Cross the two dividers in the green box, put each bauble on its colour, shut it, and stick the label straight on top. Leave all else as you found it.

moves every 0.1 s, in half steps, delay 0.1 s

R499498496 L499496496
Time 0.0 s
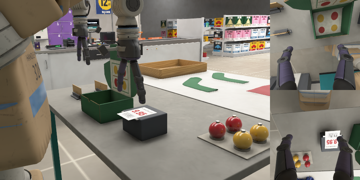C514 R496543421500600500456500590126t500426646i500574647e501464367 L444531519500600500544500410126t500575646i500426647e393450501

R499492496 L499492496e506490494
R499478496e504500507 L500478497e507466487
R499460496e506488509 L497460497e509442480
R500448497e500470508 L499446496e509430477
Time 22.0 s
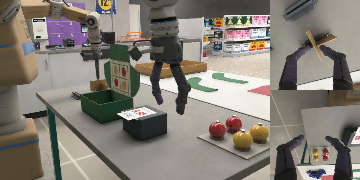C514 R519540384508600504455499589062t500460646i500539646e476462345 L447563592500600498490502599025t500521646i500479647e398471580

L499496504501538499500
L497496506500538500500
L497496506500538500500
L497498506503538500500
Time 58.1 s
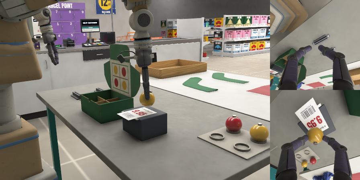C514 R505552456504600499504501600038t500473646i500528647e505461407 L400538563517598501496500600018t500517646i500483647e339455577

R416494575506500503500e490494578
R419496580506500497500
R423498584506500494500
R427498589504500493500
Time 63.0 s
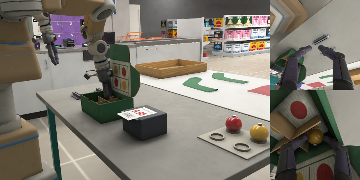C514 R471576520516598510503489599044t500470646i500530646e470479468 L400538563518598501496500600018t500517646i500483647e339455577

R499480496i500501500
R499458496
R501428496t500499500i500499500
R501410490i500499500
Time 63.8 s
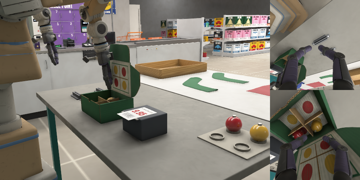C514 R473556510514599509503490599044t500469646i500530646e481464458 L400538563518598501496500600018t500517646i500483647e339455577

R526494387494500508500e565486427
R529494387494500508500e561486420
R536494388493502507500e557488413
R543496393493500507500
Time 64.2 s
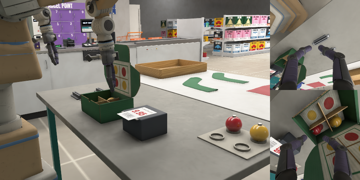C514 R479555487509599506503493600044t500469646i500530647e495461441 L400538563518598501496500600018t500517646i500483647e338455577

R554498398493500507500
R564500403494500508500
R571500407494500508500
R575500414493500507500e522504411
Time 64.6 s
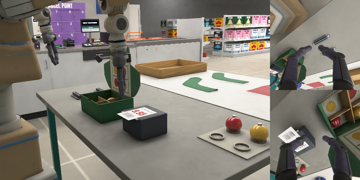C514 R492555468503600503503497600044t500469646i500530647e504461420 L400538563518598501496500600018t500517646i500483647e338455577

R581502425e510498431
R588504435496502496500i500501500e506502446
R594506447497502486500e504506456
R598508454497502480500e503508472
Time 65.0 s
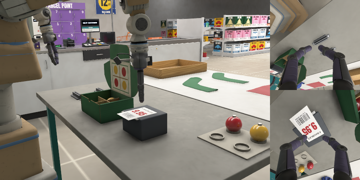C514 R510556454505600500504500600045t500469646i500530647e505462406 L400538563518598501496500600018t500517646i500483647e338455577

R602508461497500477500
R605508467499500476500
R606510468499502476500e504526484
R606510468499502476500e506538486
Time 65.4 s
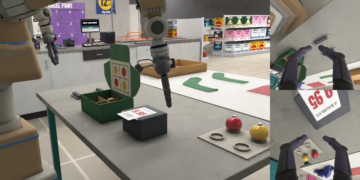C514 R532558447520598499504500600045t500469646i500531647e506465401 L400538563518598501496500600018t500517646i500483647e338455577

R608510467499502476500e506538492
R606510468499500476500
R608510469499500476500
R606510468499500476500e503530506
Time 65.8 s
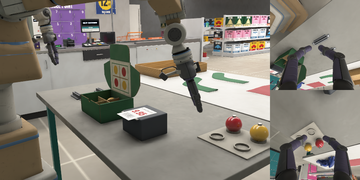C514 R555561440534594497505501600045t500469646i500531647e507471400 L400538563518598501496500600018t500517646i500483647e338455577

R605508469500502477500
R605510469500502477500
R601508474500500477500
R589508476500500477500
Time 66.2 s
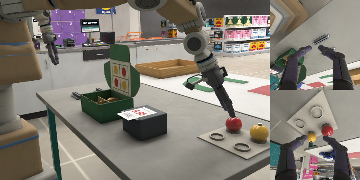C514 R577564433547588496506501600045t500469646i500531647e507477403 L400538563518598501496500600018t500517646i500483647e338455577

R564504485500500483500
R537502492500500489500
R517498497
hold
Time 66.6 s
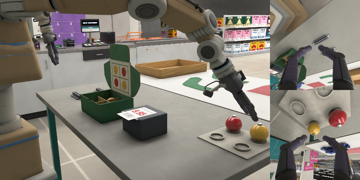C514 R587565430554584496506501600045t500469646i500531647e507481406 L400538563517598501496500600018t500517646i500483647e338455577

hold
R496498501
hold
hold
hold
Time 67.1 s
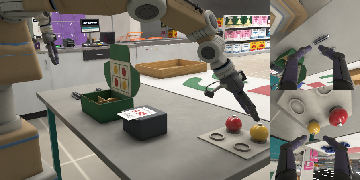C514 R588565431554584496506500600045t500469646i500531647e507481406 L400538563517598501496500600018t500517646i500483647e338455577

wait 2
R494496503
hold
R494494503
hold
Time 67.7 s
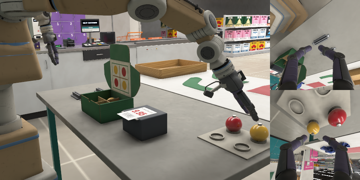C514 R587565431554584496506500600045t500469646i500531647e507481406 L400538563517598501496500600018t500517646i500483647e338455577

R496496499
hold
R499506496t500492500i500508500
R501522490
R507534487
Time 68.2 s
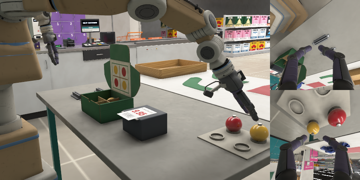C514 R587566431554584496506500600052t500465646i500534647e507483407 L400538563517598501496500600018t500517646i500483647e338455577

R516540490
R518538493t500499500
R516532496
R510514499
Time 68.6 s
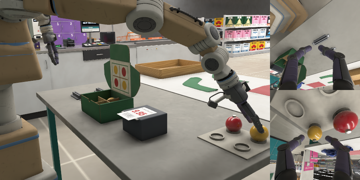C514 R591575429554584496506500600061t500461646i500538647e505493415 L400538563517598501496500600018t500517646i500483647e338455577

R500502500
hold
hold
hold
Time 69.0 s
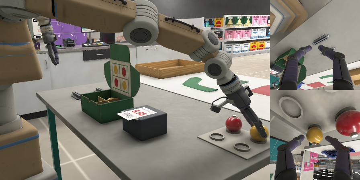C514 R592576429554584496506500600061t500461646i500538647e504496418 L400538563518598501496500600018t500517646i500483647e338455577

hold
hold
R493494496
hold
hold
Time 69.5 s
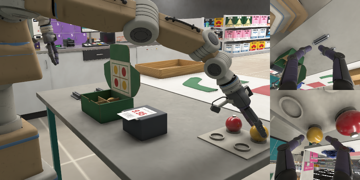C514 R592576429554584496506500600061t500461646i500538647e504495417 L400538563517598501496500600018t500517646i500483647e338455577

hold
Rt500505500i500495500
hold
Rt500505500i500495500
Rt500505500i500495500
Rt500505500i500494500
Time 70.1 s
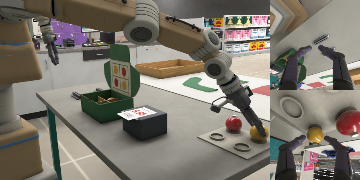C514 R592576429554584496506500600051t500466646i500534647e504495417 L400538563517598501496500600018t500517646i500483647e338455577

Rt500506500i500494500
Rt500506500i500494500
Rt500501499i500498499
Rt500504499i500493498
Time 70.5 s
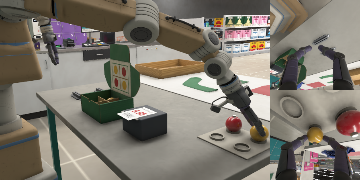C514 R592576429554584496506500600042t500471647i500530647e504495417 L400538563517598501496500600018t500517646i500483647e338455577

Rt500507498i500488497
hold
Rt500508498
hold
hold
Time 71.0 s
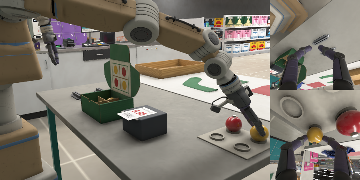C514 R592576429554584496506500600040t500471646i500528647e504495417 L400538563517598501496500600018t500517646i500483647e338455577

R493476499
R493456499
R486436500
R473430504500500503500
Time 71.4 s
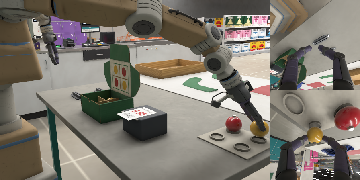C514 R592569429555584496506500600040t500471646i500528647e507488411 L400538563517598501496500600018t500517646i500483647e338455577

R443440514501500510500
R416458524501500516500
R397474529500500520500
R390482531501500521500
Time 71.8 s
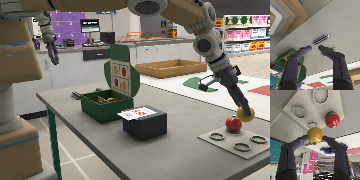C514 R577560433547588497506500600040t500471646i500528647e507477401 L400538563517598501496500600018t500517646i500483647e338455577

R387484533501500521500
R390484531501502521500
R388484532501502524500
R390486531501500524500e500484511
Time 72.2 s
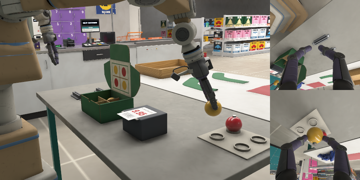C514 R555557440535594498506500600040t500471646i500528647e507474397 L400538563517598501496500600018t500517646i500483647e338455577

R387486533500500523500e498470518
R388486532500500523500e498466524
R388486532500502523500e498470527
R387486533501502524500e497468528
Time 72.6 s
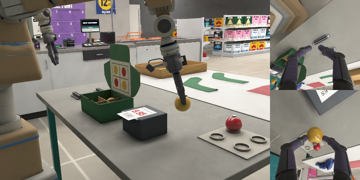C514 R532555447521598499506500600040t500471646i500528647e506467399 L400538563517598501496500600018t500517646i500483647e339455577

R390488531500500523500e496472535
R391486535500500523500e496472535
R394490540500500523500e496478544
R397492549501500521500e496484549
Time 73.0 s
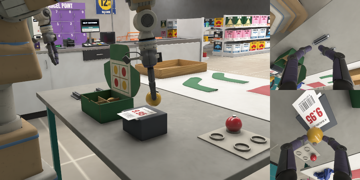C514 R509552454507600499506500600040t500471646i500528647e505461406 L400538563517598501496500600018t500517646i500483647e339455577

R402494555501500516500
R405496563
R411498569
R415500576
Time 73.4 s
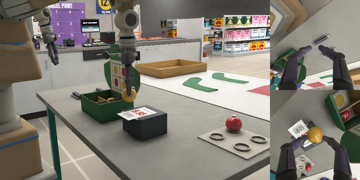C514 R490552467501600500506500600040t500471646i500528647e503460420 L400538563517598501496500600018t500517646i500483647e339455577

R416502580
R418502582e458502600
R423502576e453498592
R433500569e453504580
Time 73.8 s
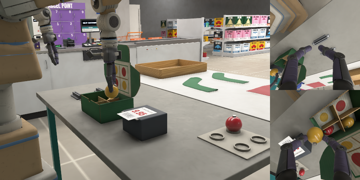C514 R474553484501600499506501600040t500471646i500528647e495461441 L400538563517598501496500600018t500517646i500483647e339455577

R453500549e466506554
R469500528e477506534
R486498511
hold
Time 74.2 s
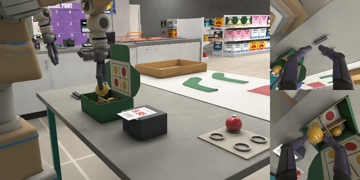C514 R466553492501600500506500600040t500471646i500528647e490461449 L400538563518598501496500600018t500517646i500483647e339455577

R500498497
hold
hold
hold
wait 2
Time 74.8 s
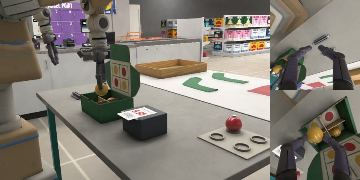C514 R467553492500600500506500600040t500471646i500528647e490461449 L400538563518598501496500600018t500517646i500483647e339455577

hold
R503498494
R503500494
R503500494
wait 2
